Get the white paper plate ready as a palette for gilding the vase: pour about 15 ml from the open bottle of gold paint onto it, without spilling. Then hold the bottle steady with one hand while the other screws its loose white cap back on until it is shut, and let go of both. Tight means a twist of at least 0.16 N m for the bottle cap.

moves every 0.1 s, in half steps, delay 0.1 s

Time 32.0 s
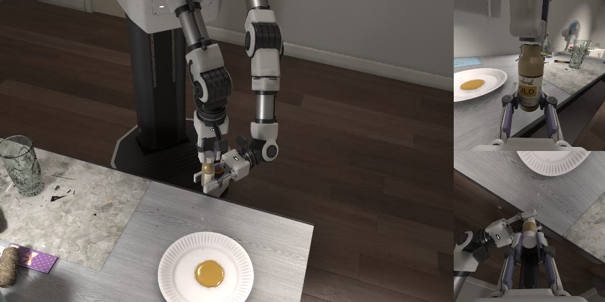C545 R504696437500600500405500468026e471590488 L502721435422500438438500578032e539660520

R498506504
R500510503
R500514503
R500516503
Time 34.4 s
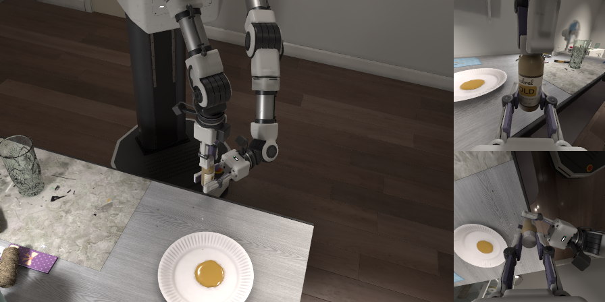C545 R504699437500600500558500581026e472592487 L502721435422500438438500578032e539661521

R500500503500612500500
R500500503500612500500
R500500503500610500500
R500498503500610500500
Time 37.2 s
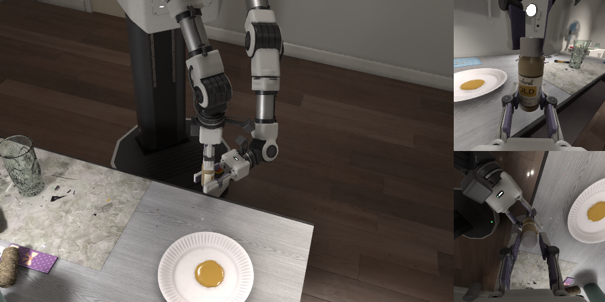C545 R504700437499600500514500401037e472593487 L502721435422500438438500578032e539660520

hold
hold
R500498503500500500463
hold
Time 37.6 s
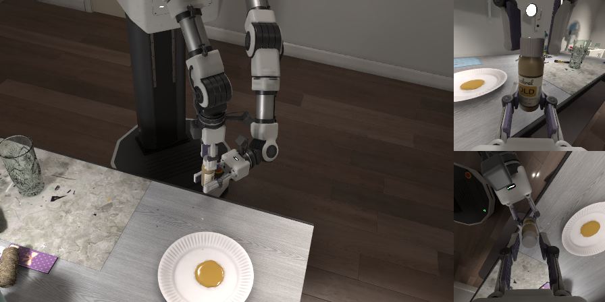C545 R504700437499600500532500405037e472593487 L502721435422500438438500578032e539660520

hold
hold
R500498503499508498500
R500498503499540498500
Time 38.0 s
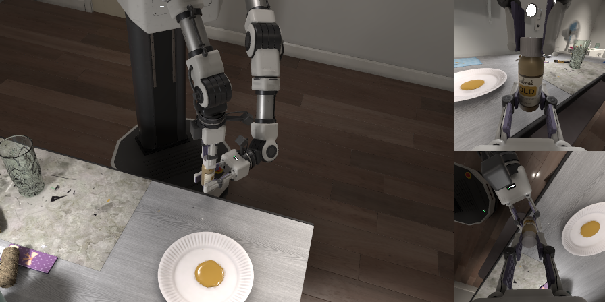C545 R504700437499600500532500405026e472593487 L502721435422500438438500578032e539660520

R500498503500574500500
R501498502500594500500
R501498502500590500500
R500498503499560498500
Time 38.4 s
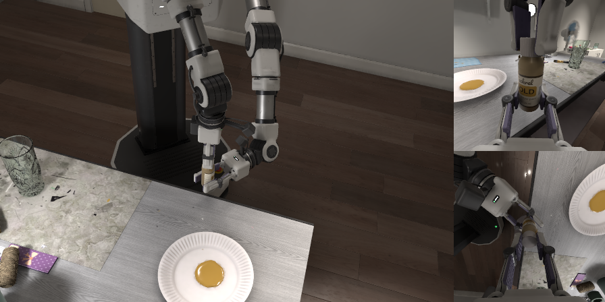C545 R504700437500600501482500402026e472593487 L502721435421500438438500579032e539661521

hold
hold
R501498502498506501500
hold
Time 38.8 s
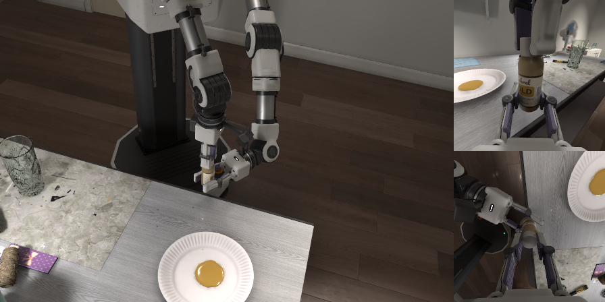C545 R504700437500600501466501406026e472592487 L502721435421500439439500579031e539661521

hold
hold
R498498501 L500498503500494500531
hold
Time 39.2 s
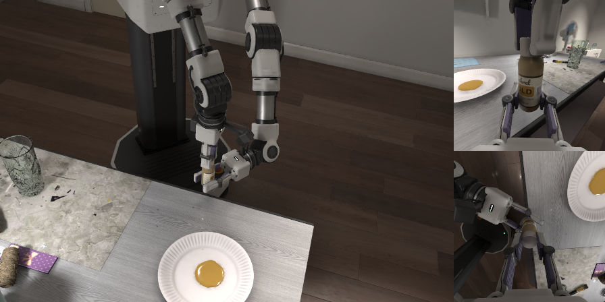C545 R504700437500600501466500406026e472593487 L502721435421500439439500579031e539661521

hold
R500498503500500500500
hold
hold
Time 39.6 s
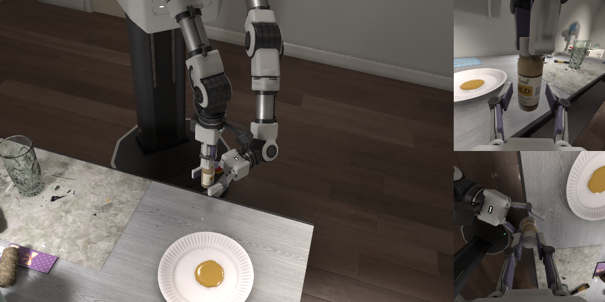C545 R504700437500600500464500407026e472593487 L502721435422500437437499578062e539660520

L505496506
L511496512
L524494522
L535492534
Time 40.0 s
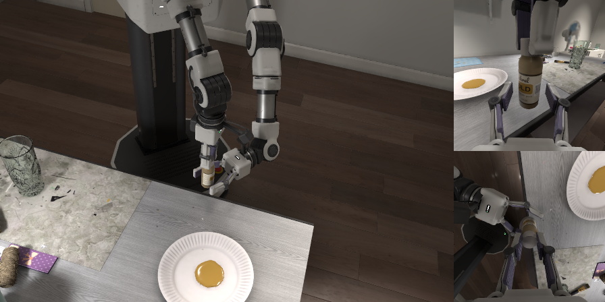C545 R504700437500600500464500407026e472593487 L504721436422500437437499578062e539659520

R494498502 L547484547
R483498497 L554474560
R463500487 L553462565
R442502478 L544454564
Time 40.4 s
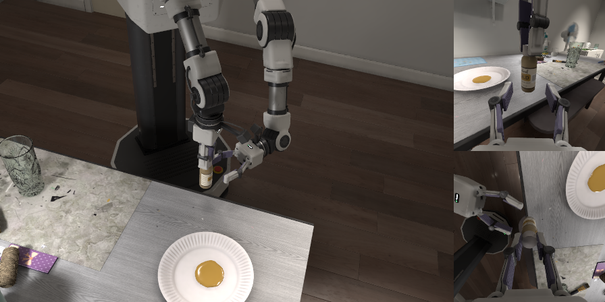C545 R502700436500600500464500407026e471592487 L514717446423500436436499577062e546650519

R418504469 L532456554
R403506462 L518468539
R393508459498498501500 L508480521
R391508456 L503490510
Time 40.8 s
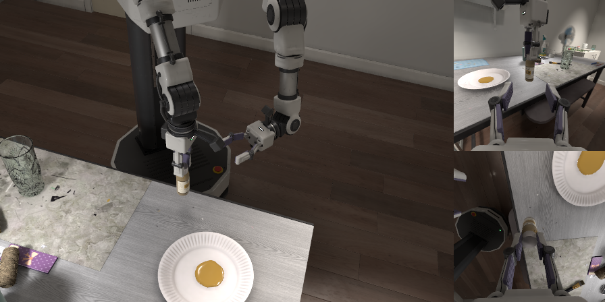C545 R485701429501600501464501407026e460591479 L520710456423500437437500577062e551637520

R392506457
R392506457
R396508459
R405512465500498503500
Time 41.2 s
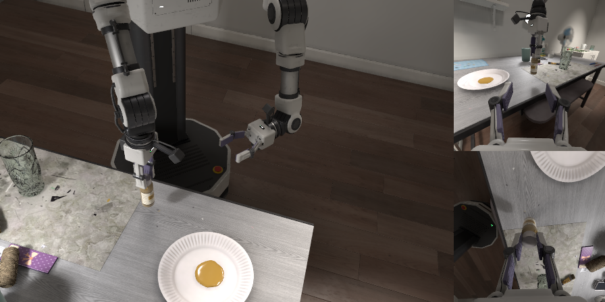C545 R463703420501600500465501406026e441591471 L520709456422500437437500578062e552636520

R422516471
R445522478
R469528488 L502498503
R488530497
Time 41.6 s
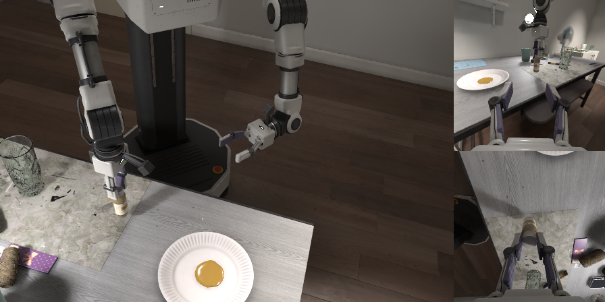C545 R449707414500600501466501406026e428595465 L520709456422500437437500578062e552636520

R497524502
R500516503
R500510503
R500506503
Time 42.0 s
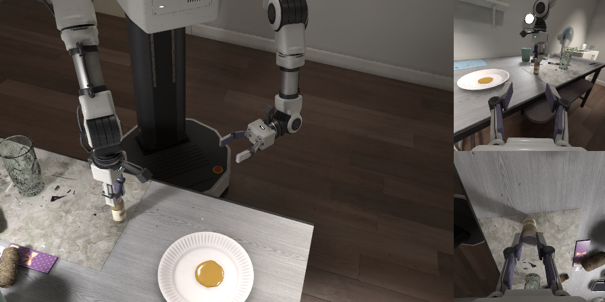C545 R448713414500600500466500406026e428599464 L520709456422500437437499578062e552636520

hold
hold
hold
hold
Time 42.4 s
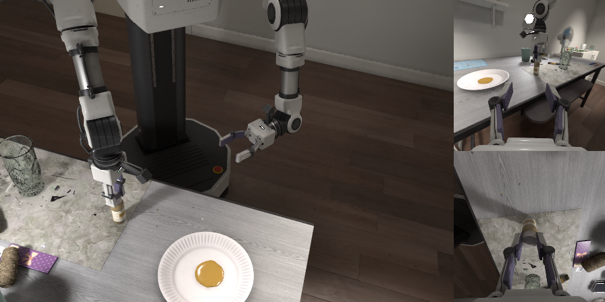C545 R448713414500600500466500406026e428600463 L520709456422500437437500578062e552637520

hold
L501500502
hold
hold
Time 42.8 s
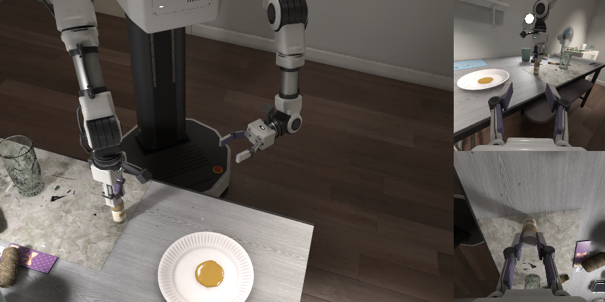C545 R448713414500600500466500406026e428600463 L520710456422500437437500578062e552637520

hold
R501500504500500500517
hold
R501500502
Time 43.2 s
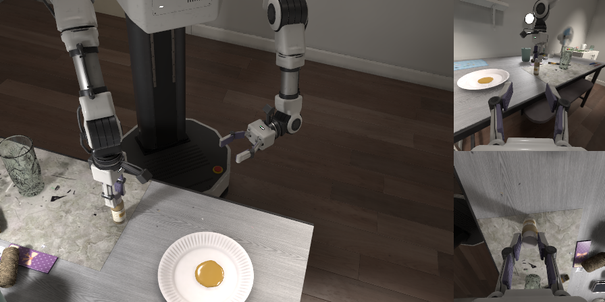C545 R448713414500600500466500406040e428600463 L520710456422500437437499578062e552637520

hold
R500492503
R501482504 L500498503
R497466510
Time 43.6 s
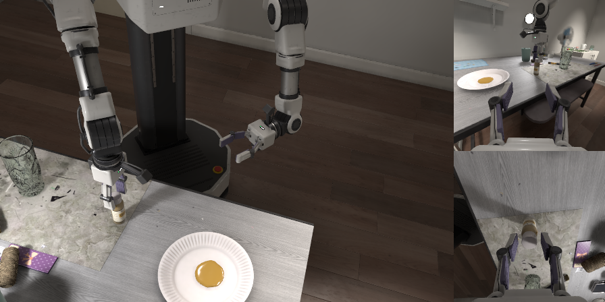C545 R448713414500600500466500406044e428600463 L520710456422500437437500578062e552637520

R493446518
R487430527
R485424533
R485434533500500500500
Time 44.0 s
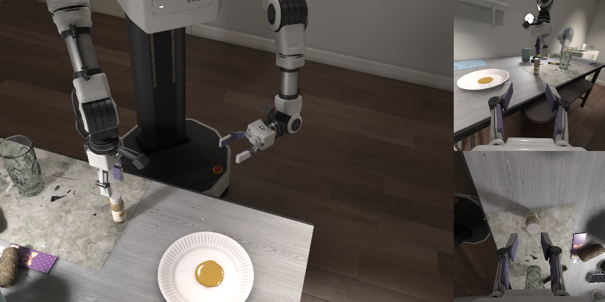C545 R446702417500600500466500406044e425592467 L520710456422500437437500578062e552637520

R487452527
R490472517
R496488508
hold
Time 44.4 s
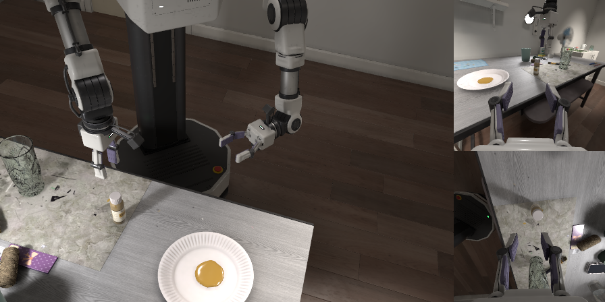C545 R443693421500600500466500406044e419583471 L520710456422500437437500578062e552637520

hold
hold
hold
hold
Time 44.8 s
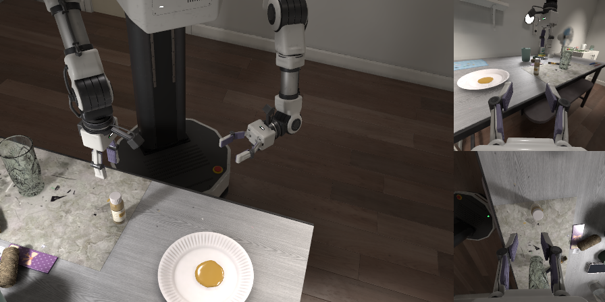C545 R444693421500600500466500406044e419582471 L520710456422500437437500578062e552637520

hold
hold
hold
hold
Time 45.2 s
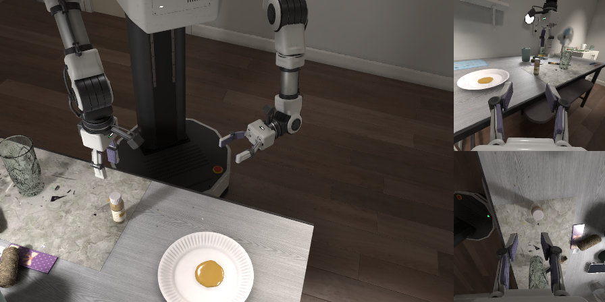C545 R444693421500600500466500406044e419582471 L520710456422500437437500578062e552637520

hold
hold
hold
hold
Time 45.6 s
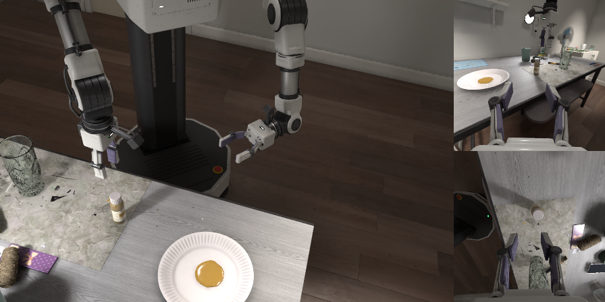C545 R444693421500600500466500406044e419582471 L520710456422500437437500578062e552637520

hold
hold
hold
hold
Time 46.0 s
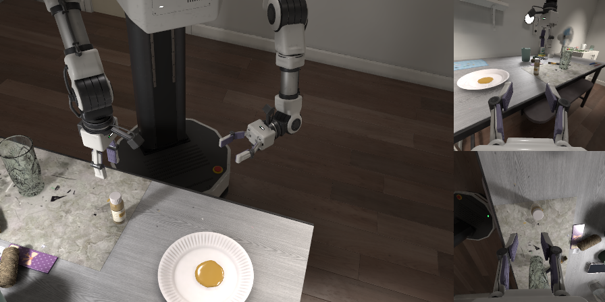C545 R444693421500600500466500406044e419582471 L520710456422500437437500578062e552637520

done
